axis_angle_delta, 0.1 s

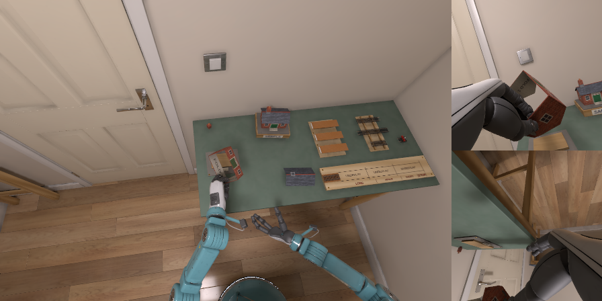R 502 -47 102, 83 46 31, -4 60 -80, 96, tips 15 -12 123, 21 104 125, 4 106 125. L 623 97 195, 55 -38 -74, -84 -24 -50, 0, tips 16 -39 124, 21 -52 125, 5 -51 123. Base. Camera 368 151 1026, 42 -8 -90, -14 -99 2

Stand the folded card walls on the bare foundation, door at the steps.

right position: 1.6 1.0 0.7; rotation: 0.98 -0.17 0.00 2.2; thumb: 0.1 0.1 0.1; index: 0.0 0.1 0.0; middle: 0.0 0.0 0.0
left position: -1.3 -1.2 -1.1; rotation: -0.28 0.85 -0.45 18.5; thumb: 0.2 -1.1 -0.4; index: -0.1 0.8 -0.3; middle: 0.0 0.4 -0.2
base: 0.0 0.0 0.0
